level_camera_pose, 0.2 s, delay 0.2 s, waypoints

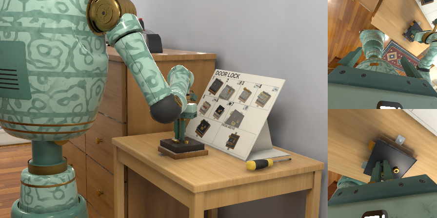R 59 385 1599, 0 100 0, 92 0 -38, 8. L -194 94 1746, 8 98 -18, 76 -18 -63, 110. Base. Camera 1237, 0 18 98, 100 -1 0
R515596650500600500592500462008 L452523686508598482576482437110 B500500500

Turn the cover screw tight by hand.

R515596650500600500529500404000 L451523687508598482576483437110
